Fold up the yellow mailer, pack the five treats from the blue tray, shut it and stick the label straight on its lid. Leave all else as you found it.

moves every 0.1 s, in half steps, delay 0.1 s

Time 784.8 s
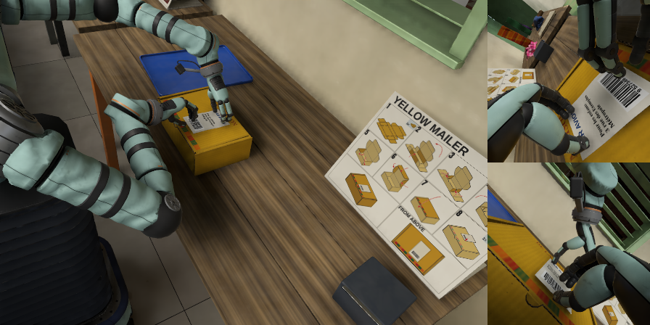C546 R481669454544585530570447548014t513526604i518552605m504552605e476655362 L503672467511599506445501583039t513486605i518435605m503436605e419617507

R498456468e507490480 L490486495
R515452451e517476459 L475486486t500499500e491482513
R532456438e524464437 L461494479t500501500i500499500
R542460433e525454425 L469506484t500502500
R548462433e521446419 L484518493
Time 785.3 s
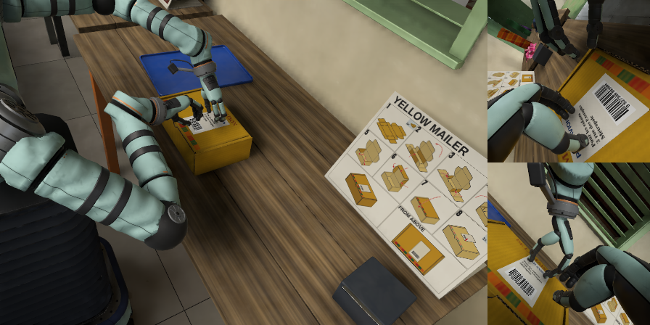C546 R488658441544585530569447548014t513526604i518552605m504552605e481648348 L497671463511599506445501583036t513485605i518436605m503436605e417614512

R550464433e515436417 L496512498
R551466431e510430414 Lt500501500
R551466431e502426414 L496496500i500499500
R548466439 L490486495i500498500
R528476464 L475484488
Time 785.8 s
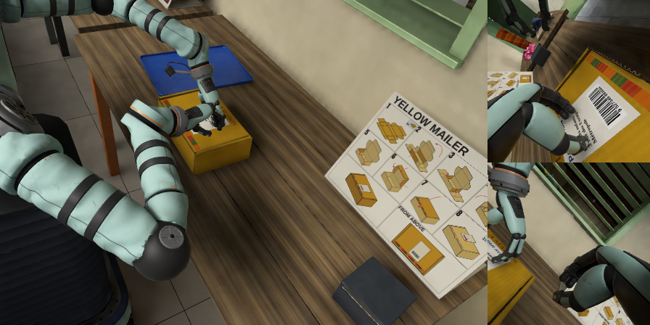C546 R501650424544585530570447548014t513526604i518552605m504552605e483633329 L497671463511599506445501583038t513486604i518436605m503436605e416615512

R505490488 L461494481
R496496500 L469508486i500501500
L484518495i500501500
L496512498
L498504500
